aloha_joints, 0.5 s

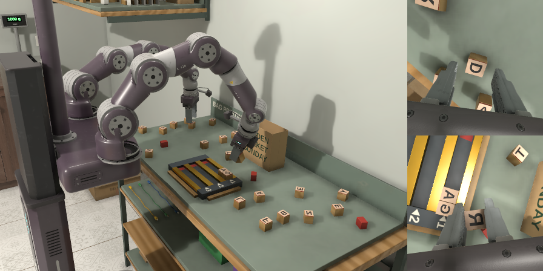R joints 13 37 22 86 38 46 20, 494 -187 921, 4 44 -90, 88 42 24, 29. L joints 13 62 13 50 -3 50 118, 607 322 873, 7 5 -100, -78 -63 -9, 52. Torso joints 719. Base. Camera -264 -1144 1526, 50 77 -40, 84 -53 2
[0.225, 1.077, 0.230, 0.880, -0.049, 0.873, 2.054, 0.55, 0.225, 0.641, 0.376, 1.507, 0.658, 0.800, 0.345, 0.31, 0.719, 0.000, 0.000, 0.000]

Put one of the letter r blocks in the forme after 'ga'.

[0.225, 1.079, 0.230, 0.879, -0.049, 0.874, 2.055, 0.55, 0.192, 0.666, 0.458, 1.605, 0.964, 0.827, 0.560, 0.00, 0.719, 0.000, 0.000, 0.000]
